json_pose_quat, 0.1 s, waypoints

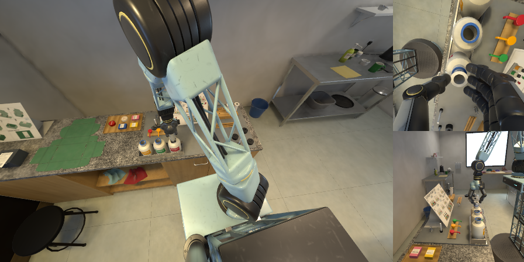R 520 218 196, 0 1 -100, 100 4 1, 37, tips 0 -29 176, 30 24 177, 0 31 178, -30 24 177. Base. Camera 11 185 940, 56 -15 -81, -26 -97 0
{"arm": {"position": [0.520, 0.218, 0.196], "rotation": [0.000, -0.691, -0.723, -0.004], "gripper": 0.037, "thumb": [0.000, -0.029, 0.176], "index": [0.030, 0.024, 0.177], "middle": [0.000, 0.031, 0.178], "ring": [-0.030, 0.024, 0.177]}, "base": [0.000, 0.000, 0.000]}

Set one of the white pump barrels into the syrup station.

{"arm": {"position": [0.521, 0.218, 0.176], "rotation": [0.000, -0.691, -0.723, -0.007], "gripper": 0.023, "thumb": [0.000, -0.024, 0.174], "middle": [0.000, 0.022, 0.176]}, "base": [0.000, 0.000, -0.001]}
